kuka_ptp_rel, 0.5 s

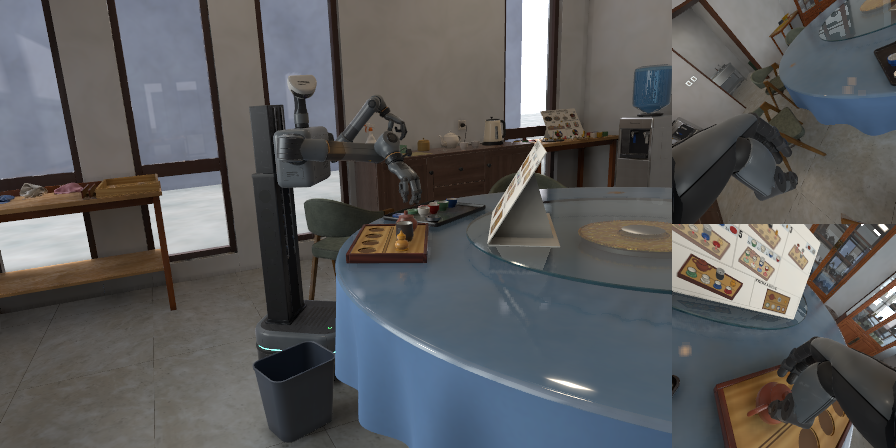R joints 51 88 -55 120 53 -85 97, 569 -374 890, 0 0 -100, 67 -74 0, 35, tips 17 21 124, 26 73 125, 6 73 124, -13 40 67. L joints -17 68 60 117 81 -100 10, 375 554 1047, -1 0 -100, -99 -11 1, 22, tips 17 -28 123, 25 -66 125, 6 -66 124, -13 -40 67. Torso joints 525. Base. Camera 820 -2041 1212, -29 93 -23, 96 29 -7

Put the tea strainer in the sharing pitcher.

R: PTP_REL {A1 6.73, A2 -17.42, A3 -5.70, A4 -5.20, A5 -6.79, A6 -1.23, A7 -4.68}
R: GRIP(68.2)
R: SET_thumb({thumb_x 0.0, thumb_y -10.0, thumb_z 0.1})
R: SET_index({index_x 0.7, index_y 9.9, index_z 0.1})
R: SET_middle({middle_x 0.0, middle_y 10.1, middle_z 0.1})
L: PTP_REL {A1 -0.06, A2 -0.18, A3 0.21, A4 0.30, A5 0.00, A6 -0.12, A7 0.07}
L: GRIP(22.5)
